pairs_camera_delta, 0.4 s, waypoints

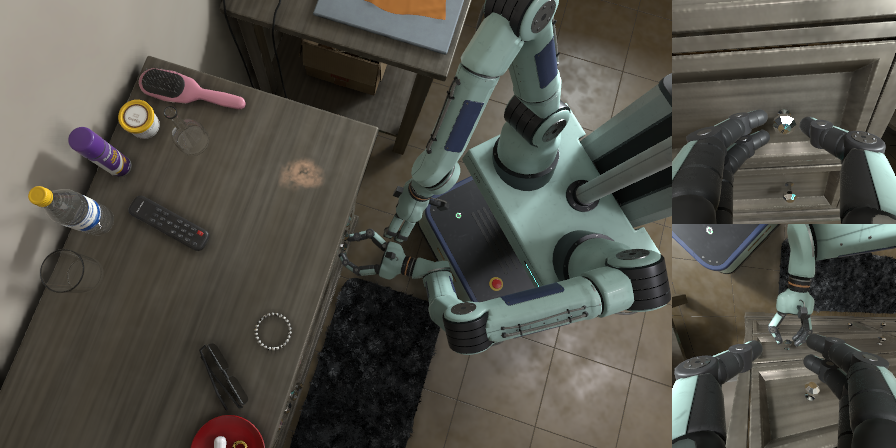R 164 -13 1338, -18 36 91, -29 87 -40, 56, tips 0 -40 177, 15 38 178, -15 38 178. L 41 76 1565, -93 -27 26, 32 -93 18, 41, tips 0 32 177, 15 -31 178, -15 -31 178. Camera 1637, 0 -19 -98

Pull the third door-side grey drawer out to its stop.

R: position x=+0 y=+0 z=+0 grip=-1 thumb thumb_x=+0 thumb_y=+0 thumb_z=+0 index index_x=+0 index_y=+0 index_z=+0 middle middle_x=+0 middle_y=+0 middle_z=+0 | L: position x=-11 y=-3 z=+3 rotation rx=+0.0 ry=+0.1 rz=-0.1 grip=-14 thumb thumb_x=+0 thumb_y=-8 thumb_z=+0 index index_x=+0 index_y=+8 index_z=+0 middle middle_x=+0 middle_y=+8 middle_z=+0
